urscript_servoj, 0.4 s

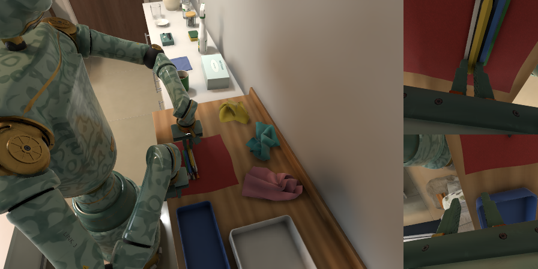R joints 38 48 -49 131 107 -134 22, 333 -213 79, -1 1 -100, 100 4 -1, 35. L joints 71 13 -91 91 98 -102 23, 420 11 29, -1 1 -100, -100 -4 1, 12. Torso joints 357. Base. Camera 371 -551 767, 12 63 -77, 98 -20 -1
servoj([0.6564, 0.8362, -0.8599, 2.2864, 1.8736, -2.3335, 0.3855]) # right
rq_move(174) # right
servoj([1.2473, 0.2282, -1.5807, 1.5840, 1.7123, -1.7889, 0.4083]) # left
rq_move(228) # left
set_torso([0.357])
set_base([0.000, 0.000, 0.0000])

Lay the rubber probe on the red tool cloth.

rq_move(193) # left
